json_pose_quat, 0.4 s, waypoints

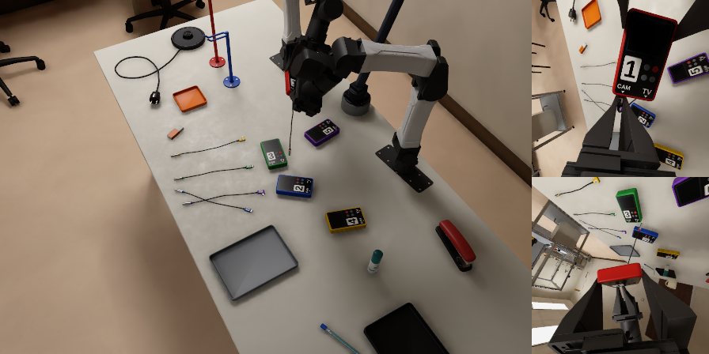R 247 -35 258, 68 39 -62, -72 50 -48, 64. L 320 46 269, 26 -46 -85, -72 49 -49, 10. Camera 931 793 1178, -33 -49 -80, -82 58 -1
{"right": {"position": [0.247, -0.035, 0.258], "rotation": [0.437, -0.497, 0.749, -0.028], "gripper": 0.064}, "left": {"position": [0.320, 0.046, 0.269], "rotation": [0.016, -0.424, 0.863, -0.275], "gripper": 0.010}}

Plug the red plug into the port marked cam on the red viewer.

{"right": {"position": [0.246, -0.034, 0.258], "rotation": [0.439, -0.496, 0.748, -0.026], "gripper": 0.054}, "left": {"rotation": [0.016, -0.427, 0.861, -0.276], "gripper": 0.025}}
